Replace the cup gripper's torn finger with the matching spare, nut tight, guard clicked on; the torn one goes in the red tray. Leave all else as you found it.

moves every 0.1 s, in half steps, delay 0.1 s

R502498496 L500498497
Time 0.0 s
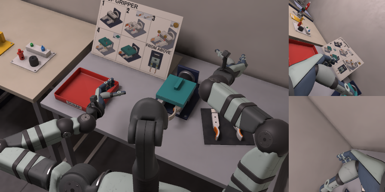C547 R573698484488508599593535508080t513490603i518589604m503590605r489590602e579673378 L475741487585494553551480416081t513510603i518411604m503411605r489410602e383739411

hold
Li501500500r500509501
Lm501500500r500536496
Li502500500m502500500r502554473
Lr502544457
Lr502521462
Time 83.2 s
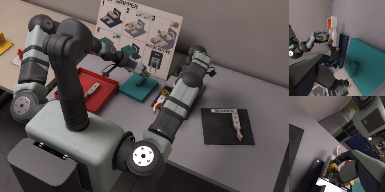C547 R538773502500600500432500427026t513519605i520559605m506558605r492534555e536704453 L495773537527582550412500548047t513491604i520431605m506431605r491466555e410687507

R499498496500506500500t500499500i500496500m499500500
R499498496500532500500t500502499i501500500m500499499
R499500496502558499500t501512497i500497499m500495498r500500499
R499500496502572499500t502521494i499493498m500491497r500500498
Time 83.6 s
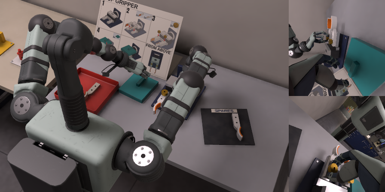C547 R538773502500600500425500434024t512519605i520555605m505556605r492534555e538703452 L495773537527582550412500548047t513491604i520431605m506431605r491466555e410687507

R498498494501576502500
R498498494501576502500t506521493i498492497m499490496r500500498
R498498497500574500500t509524492i498492497m499488495r500500498
R498498497500574500500t513526491i498491497m499487495r500500498
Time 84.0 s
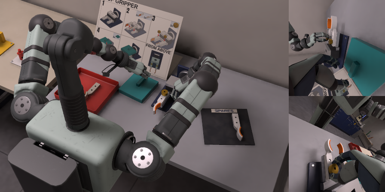C547 R539773502501600500402501483019t506522604i520554605m506556605r492534553e546695444 L495773537527582550412500548047t513491604i520431605m506431605r491466555e410687507

R498498497503576500500r500500498
R496498498503576500500t514525491r500500498
R497498500500570500500t515526491m499486494r500500498
R498498501500546500500e517494473
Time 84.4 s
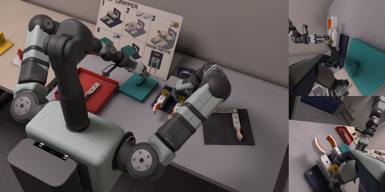C547 R538773501500600500407500537018t505523603i520552604m506556605r492534551e553688433 L495773537527582551412500548047t513491604i520431605m506431605r491466555e410687507

Rt518526490i498494498m498485493r500501498
hold
Rt503522491i499494498m499482492
Rt496506498m500487495
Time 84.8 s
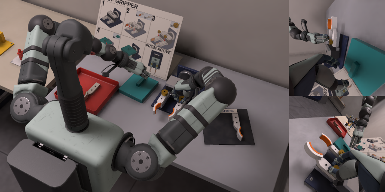C547 R537773501500600499416500555002t523536600i519548603m505555604r492535548e555687429 L495773537527582551412500548047t513491604i520431605m506431605r491466555e410687507

R510496500t497494504i500499500m500498500
R510494500t498490504i500501500m499504501
Ri500502500m499505500
Rt498490503m500504500
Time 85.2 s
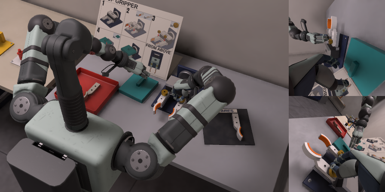C547 R537773501500600499416500555000t524541599i519549604m505553605r492535548e555687429 L495773537527582550412500548047t513491604i520431605m506431605r491466555e410687507

Rt497490503i500502500m500503500
Rt496488503i500503500m500504500
Rt492480504i500509501m500507500r500499503
Rt489473505i501511502m500507501r500499505
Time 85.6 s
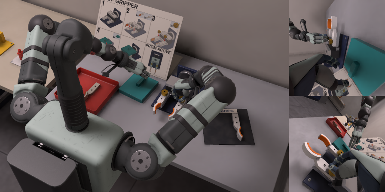C547 R537773501500600499417500555005t525536599i519552603m505558605r492535548e555686429 L495773537527582550412500548047t513491604i520431605m506431605r491466555e410687507

Rt487469505m500504501
Rt485467503i501505500r500500504
Rt482472500i500502500r500500503
Rt495498500i500502500
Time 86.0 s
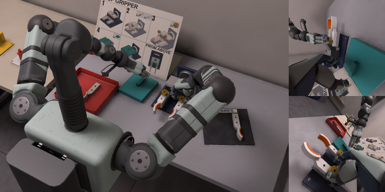C547 R538772502500600500417501555040t515510605i520562605m505564606r492534553e555686429 L495773537527582550412500548047t513491604i520431605m506431605r491466555e410687507

Rt502510501
Rt505513501
Rt504509500
hold
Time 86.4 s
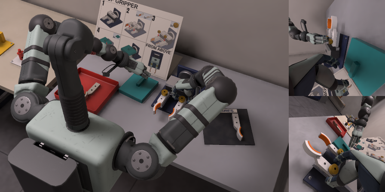C547 R538773502500600500416500555040t512512605i520564605m505564606r492534555e555686429 L495773537527582550412500548047t513491604i520431605m506431605r491466555e410687507

hold
R500500500t500501500
hold
hold
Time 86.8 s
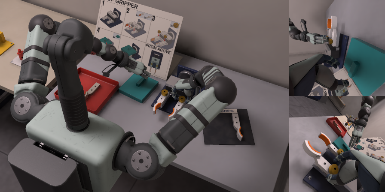C547 R539773502500600500416500555037t513514604i520564605m505564606r492534555e555687429 L495773537527582550412500548047t513491604i520431605m506431605r491466555e410687507

hold
R500496500500462500500
R501494502500422500500
R500498503500408500500
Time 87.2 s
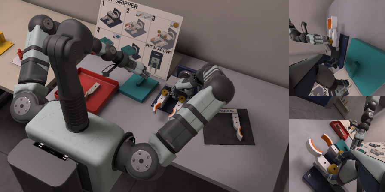C547 R539772502500600500407500538037t513514604i520564605m505564606r492534555e554687431 L495773537527582551412500548047t513491604i520431605m506431605r491466555e410687507

R498500501500408500500
R499498498500406500500
R499496496500406500500
R499498496499406498500
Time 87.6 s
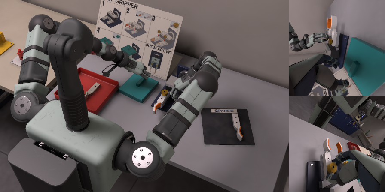C547 R539772503500600501405500469037t513514604i520564605m505564606r492534555e546696445 L495773537527582550412500548047t513491604i520431605m506431605r491466555e410687507

R498500497499414498500
R498498497497446500500
R499498496
hold
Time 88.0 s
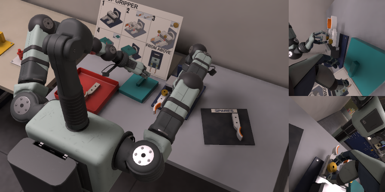C547 R538772503500600500432500427037t513514604i520564605m505564606r492534555e537706454 L495773537527582550412500548047t513491604i520431605m506431605r491466555e410687507

hold
hold
hold
hold
R498500494
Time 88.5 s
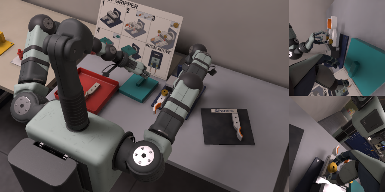C547 R539772503500600500432500427037t513514604i520564605m505564606r492534555e536706454 L495773537527582550412500548047t513491604i520431605m506431605r491466555e410687507

hold
hold
hold
R499500493t500503500i500497500m500496500
R498502491502498499500t500505500i500495500m500494500
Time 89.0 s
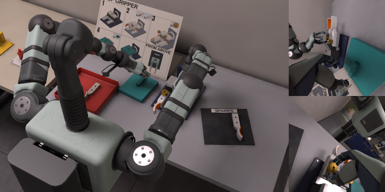C547 R538773502500600500431500427037t513515604i520564605m505564606r492534555e537706454 L495773537527582550412500548047t513491604i520431605m506431605r491466555e410687507

hold
R498500494t500504500i500495500m500494500
Rt500504500i500496500m500494500
Rt500499500i500496500m500494500
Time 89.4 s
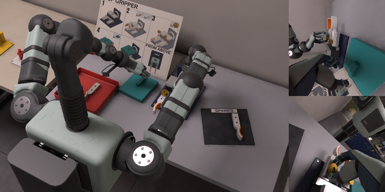C547 R538773502500600500432501427027t513519604i520559605m505558606r492534555e537705453 L495773537527582550412500548047t513491604i520431605m506431605r491466555e410687507

Ri500495500m500499499
R499498496500504500500
R500498497500522500500t500501500i500499500m500498499
R500500497501542502500t501511498i499496499m500493498r500500499
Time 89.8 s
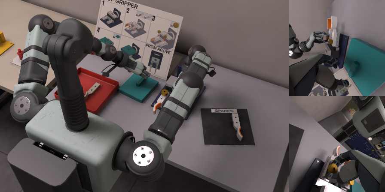C547 R538773502500600500431500427025t512518605i520555606m505555605r492534555e537705453 L495773537527582550412500548047t513491604i520431605m506431605r491466555e410687507

R499500496501552502500t502520495i498492497m500489496r500500498
R499498496502554499500t503526491i498488495m499486494
R498498497502554499500i498489496r500500498
R499498498500554500500t506525492m499486494r500500498
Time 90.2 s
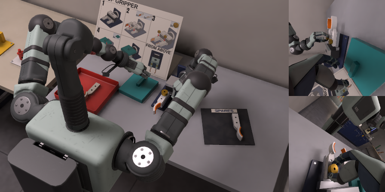C547 R538773501500600500410501455020t510521604i520553605m505554605r492534554e542700448 L495773537527582550412500548047t513491604i520431605m506431605r491466555e410687507

R499498498500554500500t508524492r500500498
R497498500503550500500t511524492m500485494r500500498
R497498500503532500500
Rt516525492r500500498
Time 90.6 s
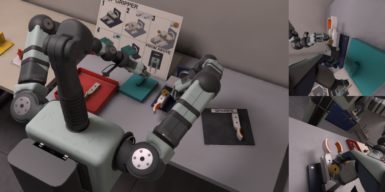C547 R538773501501600500400501492018t503522603i520551604m505554605r492534551e548694442 L495773537527582551412500548047t513491604i520431605m506431605r491466555e410687507

R500498500500504500500
Rt518525491r500501498
Rt513519495i499493498m500489496
R501496494t503507499i499497499m500497499r500500501
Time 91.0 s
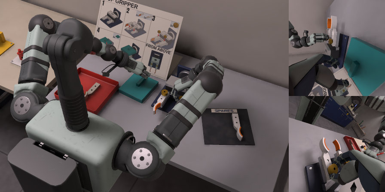C547 R538773502500600500400500498018t506522604i520552605m505553605r492534549e548693441 L495773537527582550412500548047t513491604i520431605m506431605r491466555e410687507

Rt498500500i500499500m500501500
R499496496t499499500i499500500m500501500
Rt500499500m500501500
Rt501499500i500501500
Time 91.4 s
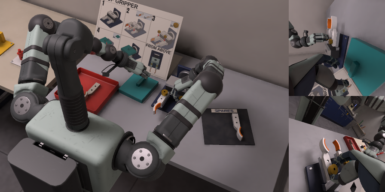C547 R538773502500600500400500498022t503520604i520554605m505555606r492534550e548693441 L495773537527582550412500548047t513491604i520431605m506431605r491466555e410687507

Rt501497499i500503499m500503499
Rt504494500i500508500m500508499r500500501
Rt506494501i500510500m500510499r500500503
R499498496t506497501i500507501m500506500r500500504
Rt505499501r500500504
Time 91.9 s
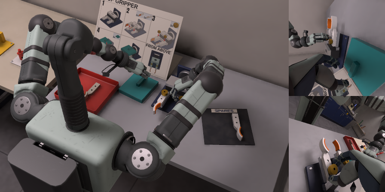C547 R538773502500600500400500498034t507515604i520561605m505562605r492534551e548693441 L495773537527582550412500548047t513491604i520431605m506431605r491466555e410687507

R500496497t503500500i500502500m501501500 L499502498t500498500i500502500m500502500
R500488497t502497500i500504500m501503500 L501514502500504500500t500495500i500505500m500505500
R502476496 L502526506500510500500t500495500
R511472494503506498500m500502500 L502532506500512500500t500495500i500505500m500505500
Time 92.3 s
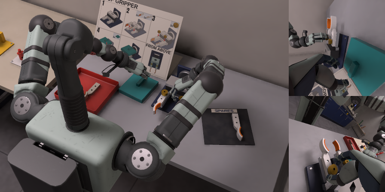C547 R539772502500600500400500498039t512513604i520565605m505566605r492534555e548692440 L496774537528582550413500549043t513489604i520433605m506433605r491466555e411688507

R524472491508514494500 L502530506500510500500t500496500i500504500m500505500
R543472486524536488500e524450440 L502526503500506500500t500496500i500504500m500505500
R558472479539558484500e535436406 L504524502t500496500i500504500m500505500
R570472472546566484500e538446390 L503516498t499496500i500504500m500505500
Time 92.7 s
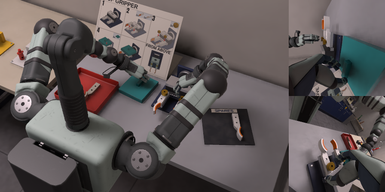C547 R544766501506600508401505512044t512511604i520568605m505568605r492534555e551684433 L496781539531582548416500555032t513484604i520439605m506440605r491466555e413693510

R577472472551568487500 L502510499t499496500i500504500m500505500
R579474478556564493500 L500506500t500496500i500504500m500505500
R576476480556560496500 Lt500496500i500504500m500505500
R560482485546546499500 Lt500496500i500504500m500505500
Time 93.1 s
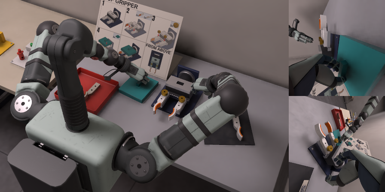C547 R561760496525590536419499559044t512511604i520568605m505568605r492534555e560676408 L497784539531582548416500555022t512479604i520444605m506446605r491466555e414696510

R538488490531530501500 Lt500496500i500504500m500505500
R518494493516514500500 Lt500496500i500504500m500505500
R503496498 Lt500501500i500504500m499500500
Li500504500
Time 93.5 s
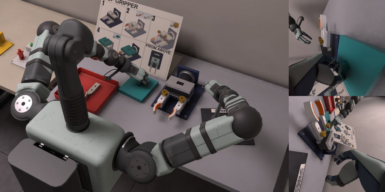C547 R571757494536579549436482575044t512511604i520568605m505568605r492534555e565681395 L497784539531582548416500555014t513476605i520448605m506450606r491466555e414696510

Li500504500
Lt500494499i500500499m500503499
L497500500t501487497i499502499m500506498r500500498
Lt501485496i499503498m500506497
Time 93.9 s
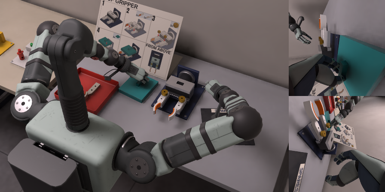C547 R571757494536579549436482575044t512511604i520568605m505568605r492534555e565681395 L497784539531582548416500555013t512477605i520451605m505451605r491466555e414696510

Lt501487497i499504499m500506498r500500498
R497498500 Lt501489497r500500498
R497496502 Lr500500498
Lr500500498
hold
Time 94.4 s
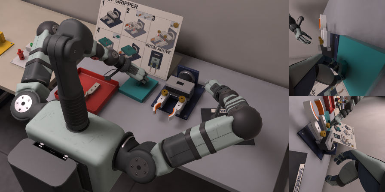C547 R571757495536579549436482575044t512511604i520568605m505568605r492534555e565681396 L497784539531582548416500555012t512475605i519450605m505451606r491466552e414696510

Lr500500498
hold
L499496498
L499488498r500499498
L499478498
L499466498
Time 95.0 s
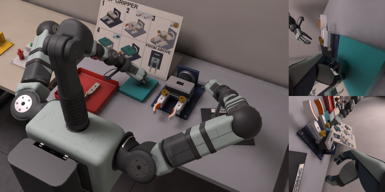C547 R571757495536579549436483575044t512511604i520568605m505568605r492534555e565681396 L497783539531582548416500555012t513475605i519450605m505451606r491466549e414695510

R498498497 L499452496
L503438495t501488497i500505498m499507497r500499499
L511428491t501487496i499506498m499507496
L522420485t501485495m500508496r500499499e499460480
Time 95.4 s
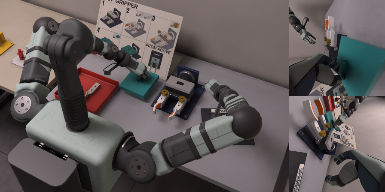C547 R571757495536579549436483575044t512511604i520568605m505568605r492534555e565681396 L498774539531582548416500555012t513475605i520450605m505451606r491465548e413689508

L534422478500498500500t501484495i499507497m500508496e509464480
L547432470498496501500
L562450463498494501500t500485495
L574466458498494501500
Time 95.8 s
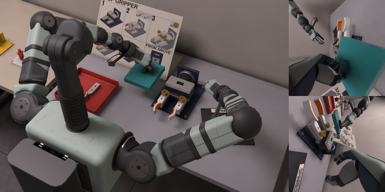C547 R571757495536579549436483575044t512511604i520568605m505568605r492534555e565681396 L505758535530582548416500554011t513475605i520451605m505452605r491464547e415680503

L579482455498494501500
L584494451498494501500
L584504451500494500500
L581514453500494500500
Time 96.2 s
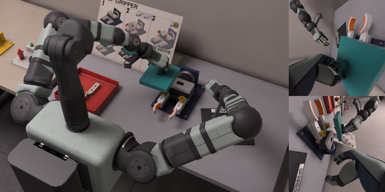C547 R571757495536579549436483575044t512511604i520568605m505568605r492534555e565681396 L522754526527583548413499550011t513475604i520451605m505452605r491464547e429678498

L564518462500494500500e562528488
L538522474e539528497
L515518490e521522501
Le510512500
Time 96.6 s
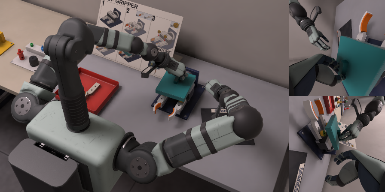C547 R571757495536579549436482575044t512511604i520568605m505568605r492534555e565681396 L536758518525583549411499546011t513475604i520451605m505452605r491464547e442682495

L496500498499500498500
hold
hold
hold
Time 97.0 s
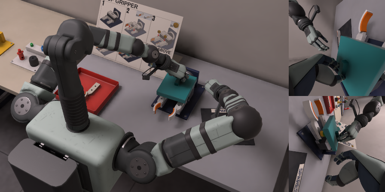C547 R571757495536579549436483575044t512511604i520568605m505568605r492534555e565681396 L537760518525584549411500546011t513475604i520451605m505452605r491464547e442683495

L498502501500504503500
L498508501497506505500
L498510501497506505500
L498508501497506505500
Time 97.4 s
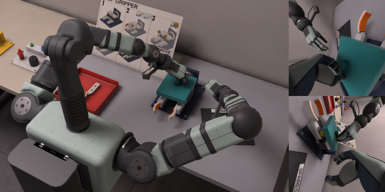C547 R571757495536579549436482575044t512511604i520568605m505568605r492534555e565681396 L537761518525585547413498548011t513475604i520451605m505452605r491464547e443684495

L497504500
hold
hold
hold
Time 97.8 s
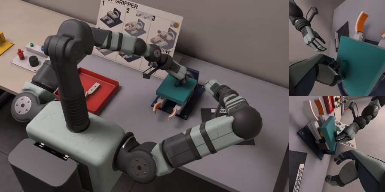C547 R571757495536579549436482575044t512511604i520568605m505568605r492534555e565681396 L537762518524586546414497551011t513475604i520451605m505452605r491464547e444685496

L497502500
L497508500497498500500
L497510500
L496508501
L497508500
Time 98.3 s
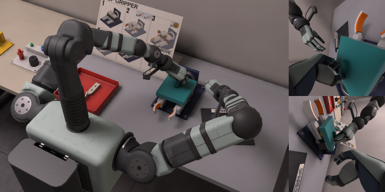C547 R571757495536579549436482575044t512511604i520568605m505568605r492534555e565681396 L537764518523586545413497550011t513475604i520451605m505452605r491464547e444687496

L496508498t499484495i499506498
L496508498
L497508500
L497506500
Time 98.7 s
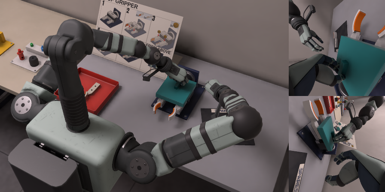C547 R571757495536579549436482575044t512511604i520568605m505568605r492534555e565681396 L537766518523586545413497550011t513475604i520451605m505451605r491464547e445688496

hold
hold
L497506500
L497512500
